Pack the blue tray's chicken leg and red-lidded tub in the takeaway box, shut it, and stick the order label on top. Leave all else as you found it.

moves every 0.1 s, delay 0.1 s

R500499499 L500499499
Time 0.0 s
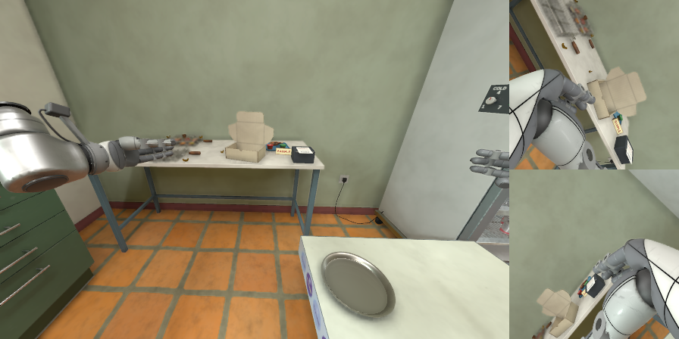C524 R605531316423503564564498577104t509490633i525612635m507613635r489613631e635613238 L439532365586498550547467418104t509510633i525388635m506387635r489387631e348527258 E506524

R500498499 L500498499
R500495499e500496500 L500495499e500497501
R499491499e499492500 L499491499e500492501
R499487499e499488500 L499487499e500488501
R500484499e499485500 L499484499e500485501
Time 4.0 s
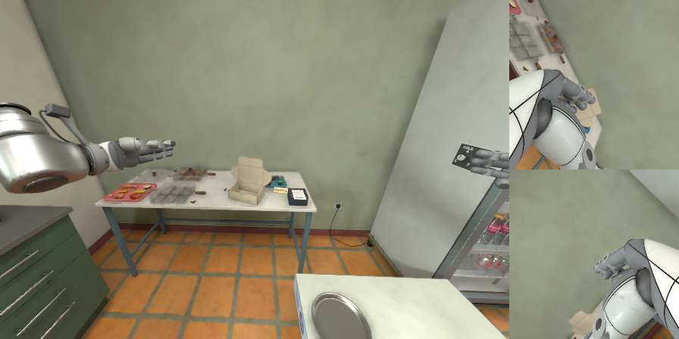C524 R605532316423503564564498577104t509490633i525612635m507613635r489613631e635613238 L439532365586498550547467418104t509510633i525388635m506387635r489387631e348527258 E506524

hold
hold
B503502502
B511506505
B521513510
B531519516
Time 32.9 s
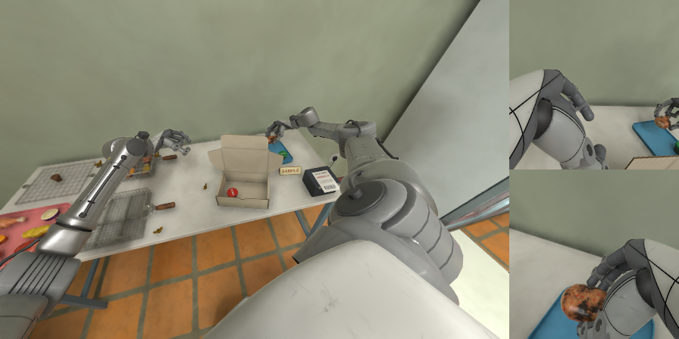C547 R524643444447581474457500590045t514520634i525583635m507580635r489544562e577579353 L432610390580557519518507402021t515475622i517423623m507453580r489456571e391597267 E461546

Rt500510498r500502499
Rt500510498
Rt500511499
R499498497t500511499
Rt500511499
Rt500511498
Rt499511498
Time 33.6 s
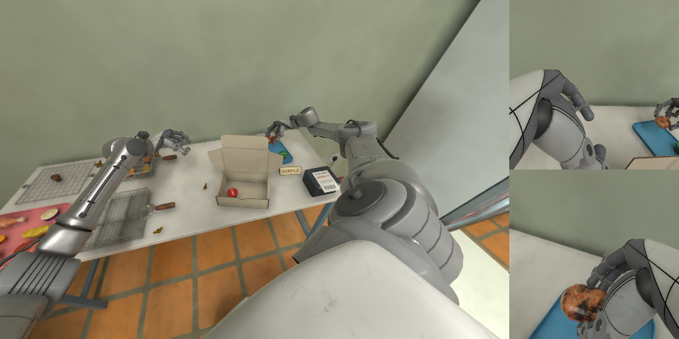C547 R523643444447581475457500590045t514520634i525583635m507580635r489547560e577579353 L432610390580557519518507402021t515475622i517423623m507453580r489456571e391597267 E461546

Rt499511498
R502493498500501500500t499511498
R505485497t499511498
R510481494500503500500t499511498
R516484489500506499500t499511498
R524494481501509499500t499511498
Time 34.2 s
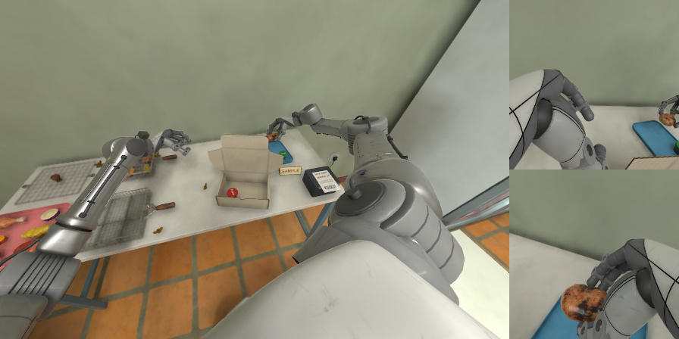C547 R527638442446581476460500592045t514520634i525583635m507580635r489547560e582575351 L433610390580557519518507402021t515475622i517423623m507453580r489456571e391597267 E461546

R530505473501512499500t499510498
R531511464500514499500t499510498
R528509457500514500500t499511498
R521503452500512501500t499511498
R515499451500510502500t499511499
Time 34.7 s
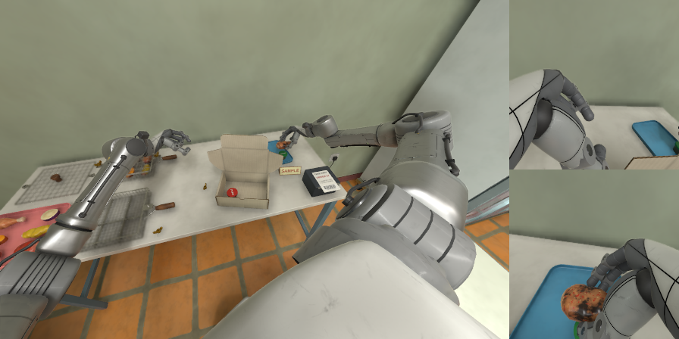C547 R541641426444582490483500599045t514520634i525583635m507580635r489547560e605564336 L432610390580557519518507402021t515475622i517423623m507453580r489456571e391597267 E461546

R512497451500508503500t498511499
R511495451500507503500t498511499
R509492448500507504500t498511498
R508489443500507504500t498511498
R506488440501508505500t498511498e526503451
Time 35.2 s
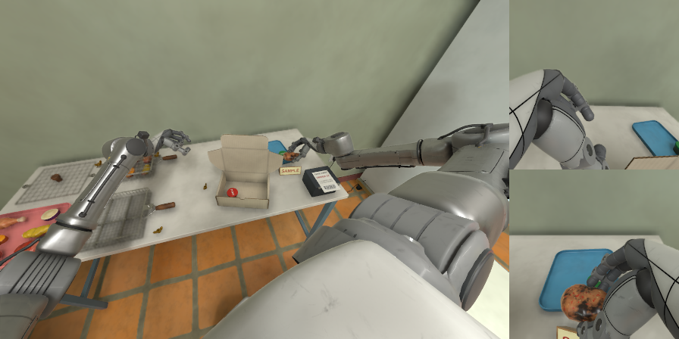C546 R546638400439580501499499600045t514520634i525583635m507580635r489547560e623559314 L432610390580557519518507402021t515475622i517423623m507453580r489456571e391596267 E461546

R503488439501509506500t498511498
R499489439502511508500t498511498
R493492441505513509500t498511498e515543432
R486495449507515510500t498511498
R478499462508516510500t498511498
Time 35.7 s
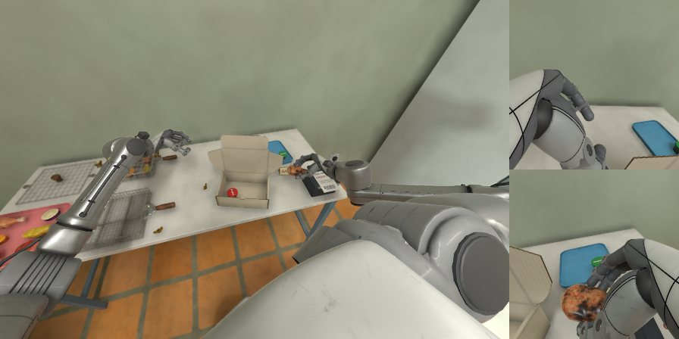C546 R544632369433571520521493597045t514520634i525583635m507580635r489547560e634567283 L432610391580557519518507402021t515475622i517423623m507453580r489456571e391597268 E461546

R467503475511518510500t498511498
R456507485513520508500t498511498e452601473
R446505490511520506500t498511498e436597493
R440501493506518502500t498511498e427586509
R438497494500515499500t497511498e418573522
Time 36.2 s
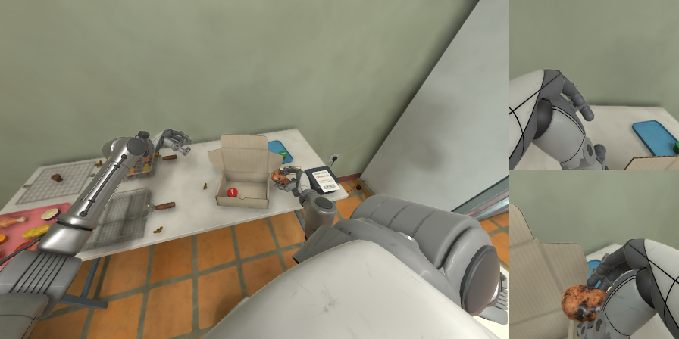C546 R522633362439555557556479580045t514520634i525583635m507580635r489547560e614615264 L432610391580557519518507402021t515475622i517423623m507453580r489456571e391596268 E461546

R438494495495512497500t497511498e413560530
R440493497490510496500t497511498e407547534
R443495499486509496500t497511498e401536535
R454499501485509496500t497511498e412522529
R471505504486509497500t497511498
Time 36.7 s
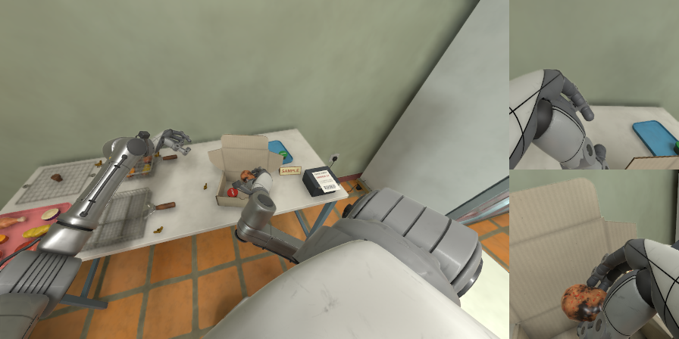C546 R491631362455566560572487568045t514520634i525583635m507580635r489547560e566645279 L433610391580557519518507402021t515475622i517423623m507453580r489456571e392596268 E461546

R491516508487509498500t497511498
R509529512488509498500t497511498
R515536513490508499500t497511498e503499503
R512537510493506500500t497511498e511498503
R506533507t497511498e508499499
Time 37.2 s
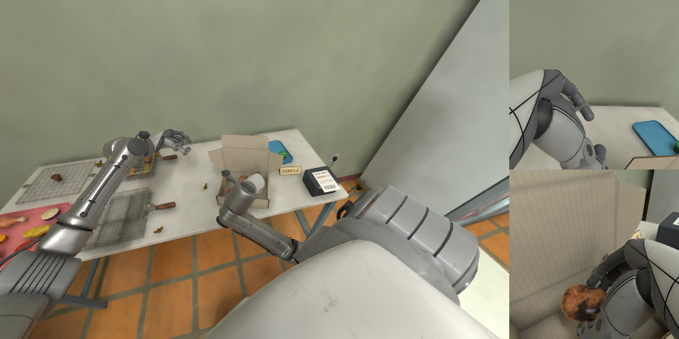C546 R490645367466580550582499558045t514520634i525583635m507580635r489547560e549648284 L433610391580557519518508402021t515475622i517423623m507453580r489456571e392597268 E461546

R502526503499501499500t497511498e504500496
R500518501499501499500t497511498i500494499e502500498
R500511500t496511498
R500506499t496511498
Rt496511498
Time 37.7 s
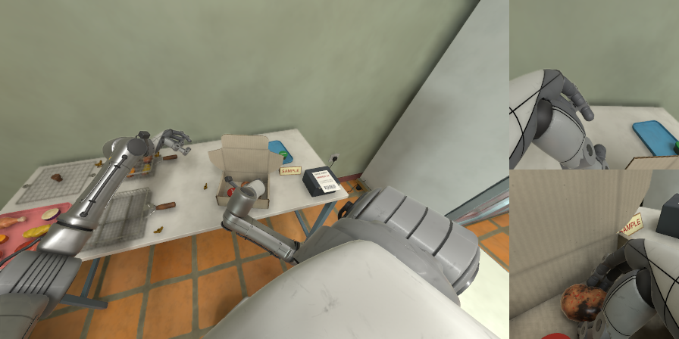C546 R491657369467581549583500556045t514520634i526583635m507580635r489547560e552648282 L433610391580557519518507402021t515475622i517423623m507453580r489456571e392596268 E461546

Rt498505499i500497500m500498500
Rt500501500i499500500m499500500
Rt500499500i500501500m500501500
Ri500501500
Rt500499500i500501500m500502500
Ri500501500m500502500
Rt499496500i500505500m500507500
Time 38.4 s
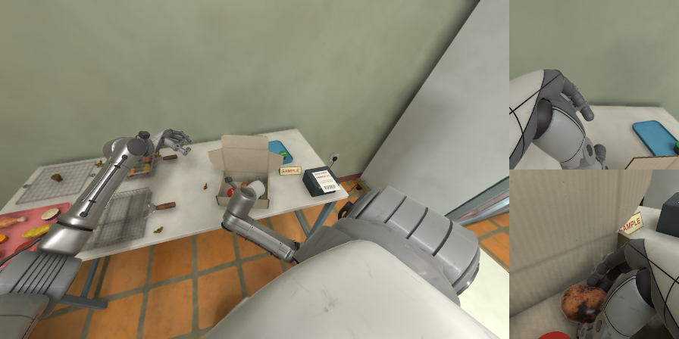C546 R491657369467581549583500556049t513517634i526585635m507581635r489547560e552648282 L433610391580557519518507402021t515475622i517423623m507453580r489456571e392596268 E461546

Rt499493499i500506500m500510500r500498505
Rt499495500m500510501r500497507
Ri500501500m499508500r500497507
Rr500499506
Rm499503500r500500504
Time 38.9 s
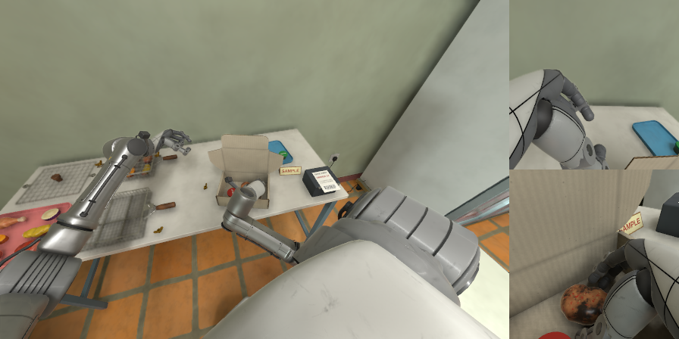C546 R491657369467581549583500556063t512512634i526590635m507592635r489543567e552648282 L433610391580557519518507402021t515475622i517423623m507453580r489456571e392596268 E461546

Rm500501501r500500503
Rm500500501
Rm500499501
Rm500498501
hold
R500495499m500498500
R501489498m500497500
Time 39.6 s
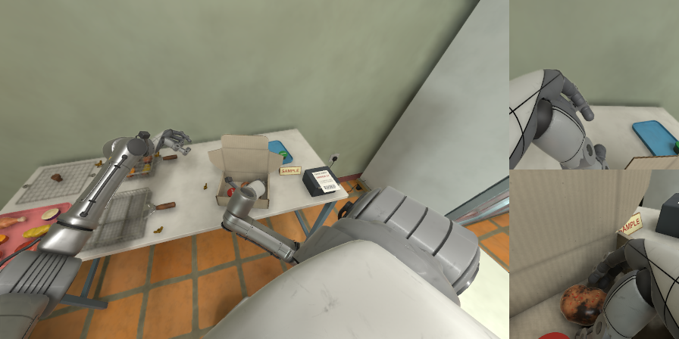C546 R491657369468581549583500556063t512512634i526590635m507592636r489543571e552648282 L433610391580557519518507402021t515475622i517423623m507453580r489456571e392596268 E461546

R502478496
R503467494e493500510
R504459493e490499515
R504454494e485498518
R502459492502500501500e486498514
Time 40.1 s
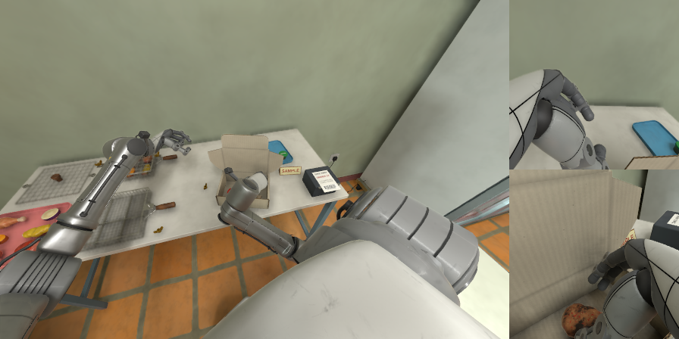C546 R493641366467581548583500556062t512512634i526590635m507590636r489543571e549648286 L433610391580557519518507402021t515475622i517423623m507453580r489456571e392597268 E461546

R500470488506500504500e495500503
R500479483510500506500
R500485479512500508500
R500490482510500508500
R500496491505500504500
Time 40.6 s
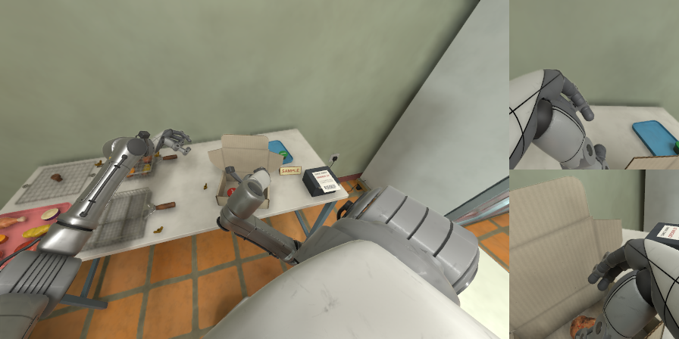C546 R493628359460570560583500556062t512512634i526590635m507590636r489543571e549648284 L433610391580557519518507402021t515475622i517423623m507453580r489456571e392596268 E461546

R499499497502500501500
hold
hold
hold
hold
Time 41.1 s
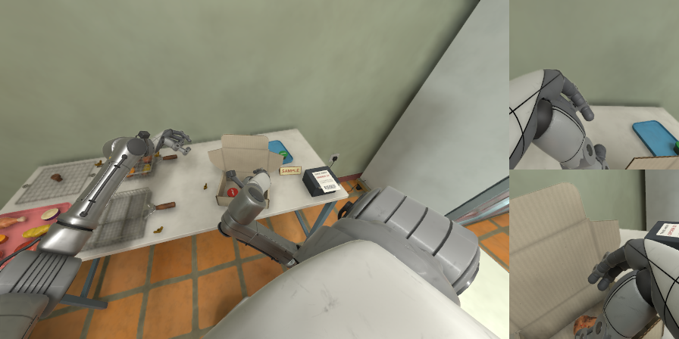C546 R493627358459567562583500556062t512512634i526590635m507590636r489543571e551649281 L433610391580557519518507402021t515475622i517423623m507453580r489456571e392596268 E461546

R501500499
hold
hold
R500499499
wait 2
Rt500498500i499503501m500495498
Rt498491501i496511502m499480488
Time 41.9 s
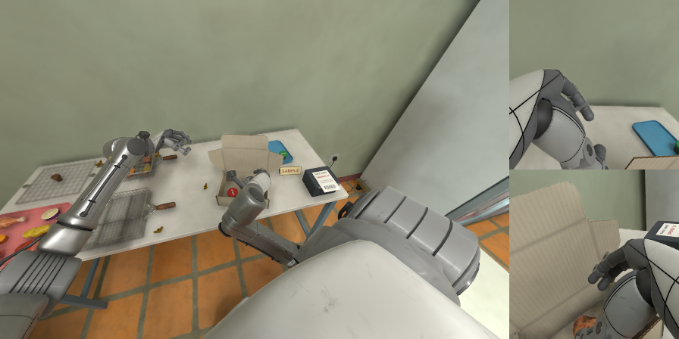C546 R493627358459567562583500556062t512512634i526590635m507589636r489543571e551649280 L433610391580557519518507402021t515475622i517423623m507453580r489456571e392596268 E461546

Rt497484500i494518500m499465470
Rt497483499i493517498m500464457
Rt498487498i494511497m503479459
Rm502492476
Rm500497492
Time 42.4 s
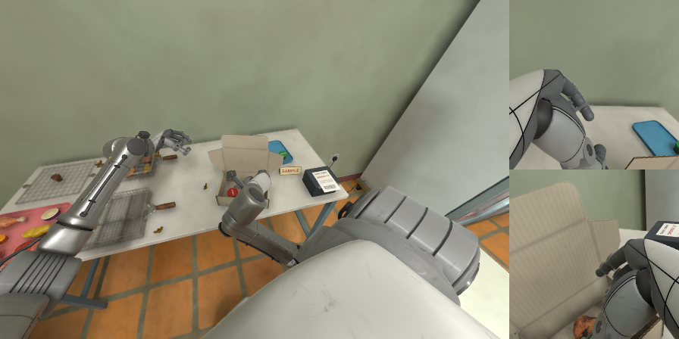C546 R493627358459567562583500556071t509492633i517611635m507548587r489543571e551649280 L433610391580557519518507402021t515475622i517423623m507453580r489456571e392596268 E461546

Rm500500496
hold
hold
L499499498 B500500499
L496499497500499500500 B500500497
L493499496 B499500495
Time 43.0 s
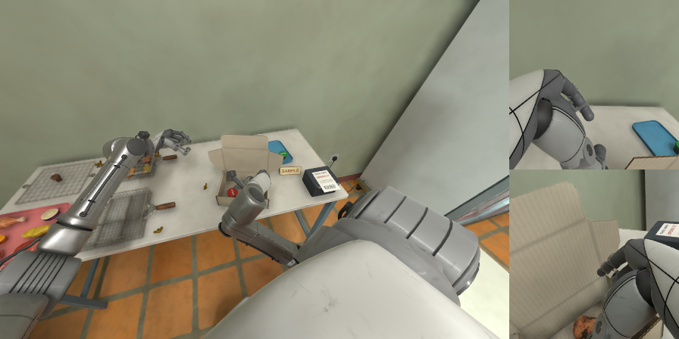C546 R493627358459567562583500556073t509490633i516612634m507547580r489543571e551649281 L432610391580557519519507402021t515475622i517423623m507453580r489456571e392596268 E461546

L490498495500499500500 B499500492
L488498494500498500500 B498501490
L486498493500497500500 B498501488
L483499492500497500500 B498501486
L480499491500497500500 B498501484
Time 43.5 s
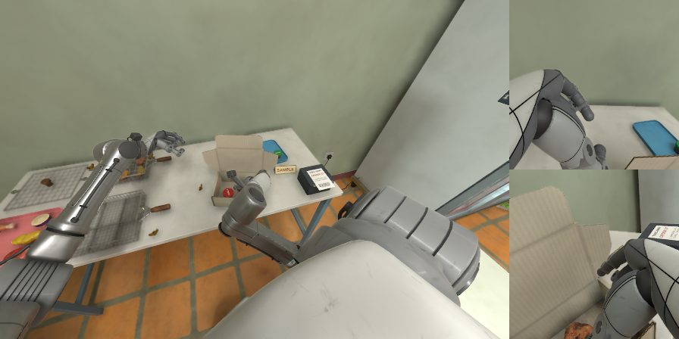C546 R493627358459567562583500556073t509490633i516612634m507547580r489543571e551649281 L426610389579557522522507403021t515475622i517423623m507453580r489456571e389597265 E461546

L478499490500497500500 B497501482
L477499489500496500500 B497501481
L476498488500496500500 B497501480
L475498487501496500500 B497501478
L474500486500495500500 B497501477
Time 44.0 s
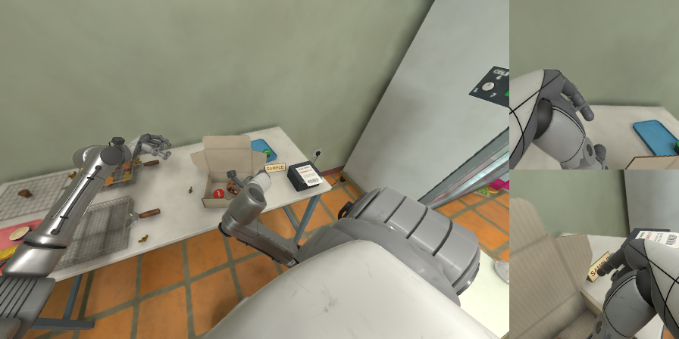C546 R493627358459567562583500556073t509490633i516612634m507547580r489543571e551649281 L413610384577558528529507405021t515475622i517423623m507453580r489456571e383599258 E461546

L474499485500495500500 B497501477
L473499485500496500500 B497501477
L473499484500496500500 B497501476
L474499484500495500500 B496501476
L475499484500495500500 B496501477
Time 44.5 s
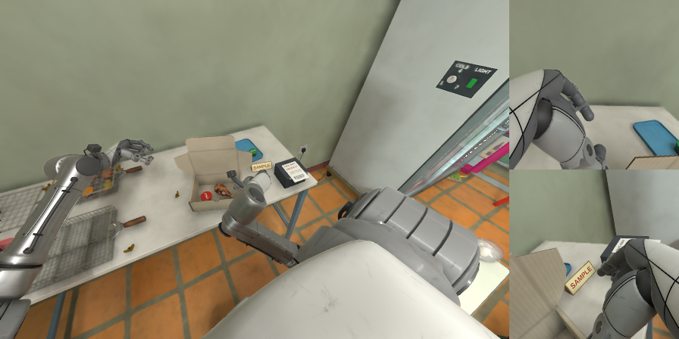C546 R493627358459567562583500556073t509490633i516612634m507547580r489543571e551649281 L398610377574558535538507408021t515475622i517423623m507453580r489456571e377601249 E461546

L476499484500496500500 B497501478
L478499484500496500500 B497501479
L478500485500496500500e491499485 B497501479
L481499485500496500500e491499486 B497501481
L483498486500497500500 B498501483
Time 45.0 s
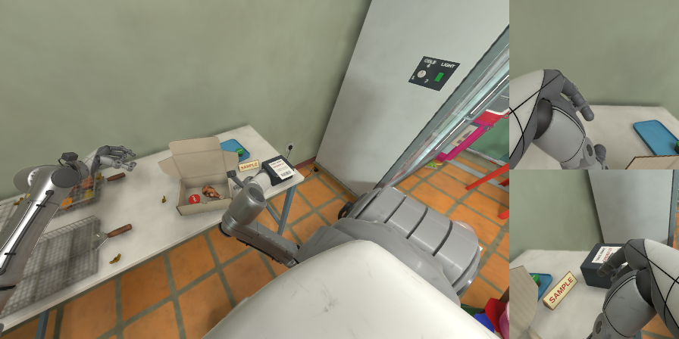C546 R493627359459567562583500556073t509490633i516612634m507547580r489543571e551649281 L384610370571558541545507411021t515475622i517423623m507453580r489456571e372602240 E461546

L484499487500497500500 B498501484
L486499489500497500500 B498501486
L489499490 B498501488
L491499492501498500500 B499500490
L493499494 B499500492
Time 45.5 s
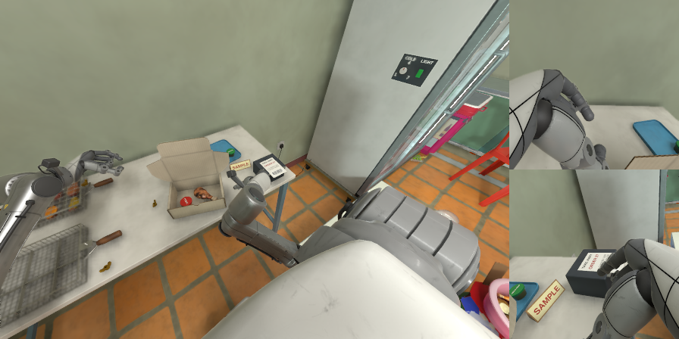C546 R493627359459567562583500556073t509490633i516612634m507547580r489543571e551649281 L376610364569558544550507413021t515475622i517423623m507453580r489456571e369603234 E461546

L496499496500499500500 B499500495
L499499497
L500499498
hold
hold
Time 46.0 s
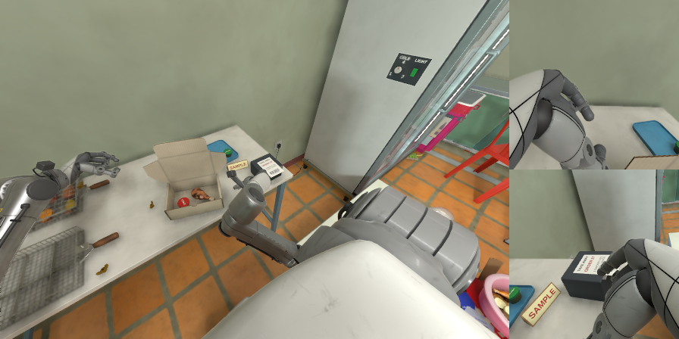C546 R493627359459567562583500556073t509490633i516612634m507547580r489543571e551649281 L374610363568557545551507414021t515475622i517423623m507453580r489456571e368603233 E461546

hold
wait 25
R498499506502496501500t501504501i500495502 L503500500
R494497516503490502500t501507501i500490502 L506502500
R490495527505481503500t502510501i500488501e530491522 L510504501
R486493535506474504500t502510500i500489500e544484531 L513505502
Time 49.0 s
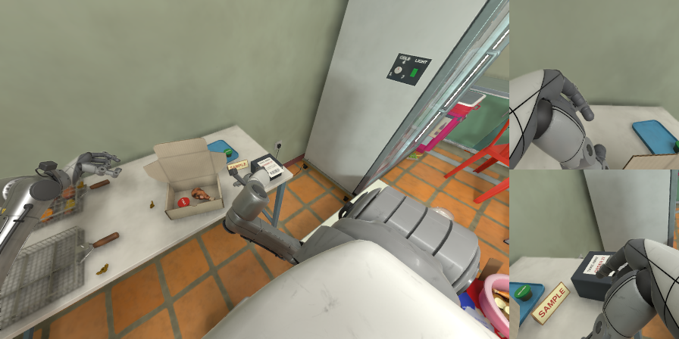C546 R490627363451564559577499564064t510495634i516604636m507547580r489543571e555648283 L376611363568557545551507414021t515475622i517423623m507453580r489456571e369604233 E461546

R487490536506471504500t502510500i500491498e550477536 L515506503
R490487533505470503500t502510497i500491495e551471539 L515507503
R492485528504470501500t502510494i499490492e549465540 L514507503500499500500
R491484524503471501500t503510491i500490490e543460541 L513506502
R486486521502474501500t502510491i500490493 L512505502
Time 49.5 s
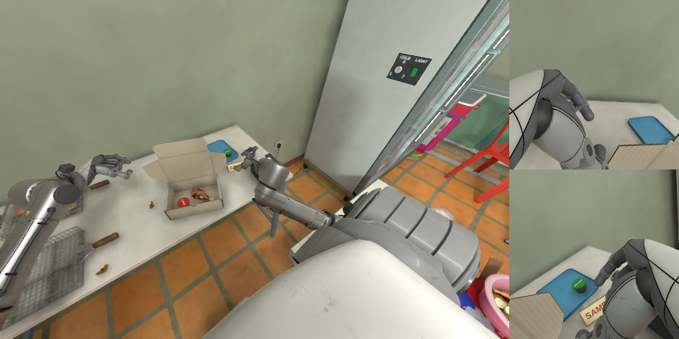C546 R483621380424558530533495594039t513512630i516587629m507547580r489543571e579635301 L383615365568558546551507415021t515475622i517423623m507453580r489456571e372608233 E461546

R481489519502478500500t502510494i501491496 L511505501
R480493513501486500500t501508497i500497499 L509505501
R483497505501493500500i500497500 L506503500
R490499500t498495503i500497499 L503501499
Rt499498503i501493498m500500497r500500498 L501499498
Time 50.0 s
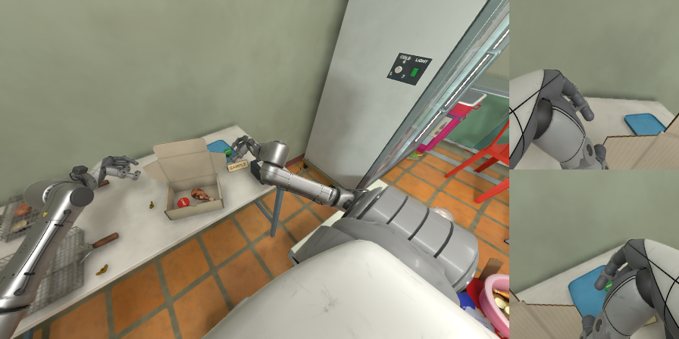C546 R473618387419557509506493600023t515524623i517578624m507547580r489543571e587621317 L388618366568557546551507415021t515475622i517423623m507453580r489456571e375611234 E461546

Rt499496499i500500499m499500500r500500501
Rt501502497r500500501
Ri499503501m500500502r500500501
Rt501504499i500501501
Rt500502500i500499500 Lt500499500i500501500
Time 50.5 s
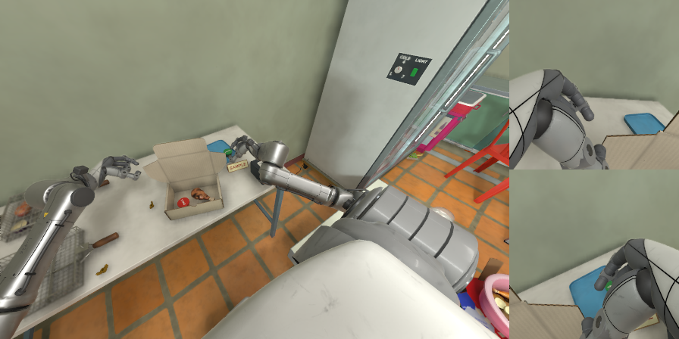C546 R473618387419557509506493600024t515521622i517577623m507547580r489543572e586622317 L388618366568557546551507415021t515475622i517423623m507453580r489456571e375611234 E461546

R497500498t500501500 L503501499
R493502496t500503500i500497500 L507503500t500496499i500504499m500500499r500500499
R489504495t500501500i500499500 L511504502t500498500i500502500m499500500r500501500
R486505495t500505499i500496499m500500498r500500498 L513504503t500498500i500502500m500500499r500500499
R485503495t500502500i500498500m500500499r499500500 L514504502t500500501i500500501m500500501r500500501
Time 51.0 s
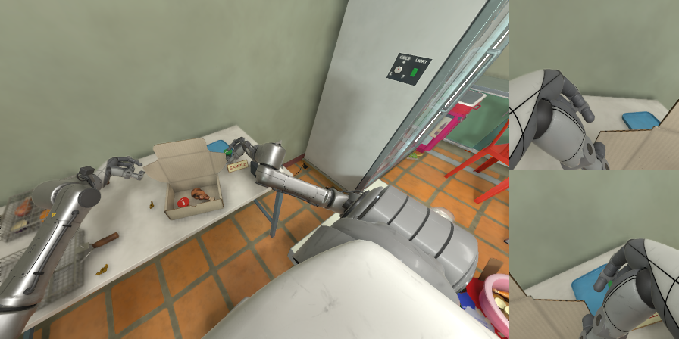C546 R470619386419557509506493600020t515524622i517575623m507547581r489543571e584624317 L391619367568557546551507415017t516473622i517426623m506453580r489457571e376612235 E461546

R487501495t501505500i501496500r500500501e487505504 L512502501t500497500i500503500
R490501495i500496501m500500501r500500501e490503504 L510500501t501495500i501505500
R493499497t501504500 L508500501t501495500
R497499498t500504500i500496500 Lt501495500i501505500
Rt501504500i501495500 Lt501495500i500505500
